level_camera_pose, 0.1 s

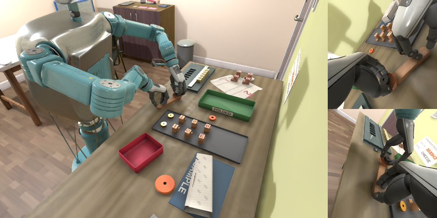R -42 593 780, 2 100 1, 90 -2 44, 18, tips 15 30 125, 24 63 125, 6 63 125. L 54 580 858, -1 100 2, -61 -2 79, 28, tips 15 -25 125, 24 -68 125, 5 -68 125. Base. Camera 623, -2 63 78, 100 3 0
R489648445502600501590498544018t500500500i500500500m500500500 L513645464499600502439498579028t500500500i500500500m500500500 B500500500

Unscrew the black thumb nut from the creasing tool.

R489650444500600500590500544021t500499500i500505500m500501501 L514645464499600501475499597035t500503500i500496500m501497500
